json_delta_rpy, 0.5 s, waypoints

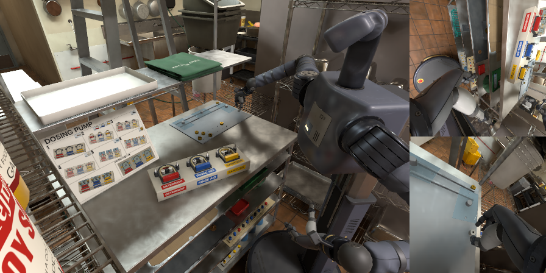R 230 -761 42, 0 0 -100, 39 -92 -1, 14, tips 15 26 124, 15 67 125, 7 44 74, -10 40 66, -22 39 59. L 193 176 101, -13 -99 -5, -51 3 86, 96, tips 15 12 123, 21 -106 124, 4 -106 125, -13 -107 122, -28 -104 102. Base. Camera 531 671 771, -4 -83 -56, -100 6 -1

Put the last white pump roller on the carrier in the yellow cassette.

{"right": {"position": {"x": -0.2, "y": 0.3, "z": -16.5}, "rotation": {"roll": -0.3, "pitch": -0.5, "yaw": -0.5}, "thumb": {"thumb_x": 0.1, "thumb_y": 0.4, "thumb_z": 0.0}, "index": {"index_x": -0.3, "index_y": 0.0, "index_z": -0.1}, "middle": {"middle_x": -0.1, "middle_y": 0.1, "middle_z": 0.2}, "ring": {"ring_x": -0.1, "ring_y": 0.0, "ring_z": -1.1}, "little": {"little_x": 0.7, "little_y": 0.0, "little_z": -0.5}}, "left": {"position": {"x": 0.3, "y": -0.8, "z": 0.0}, "rotation": {"roll": 0.1, "pitch": -0.1, "yaw": -0.2}}, "base": {"forward": 0.0, "left": -0.1, "turn_left": 0.0}}
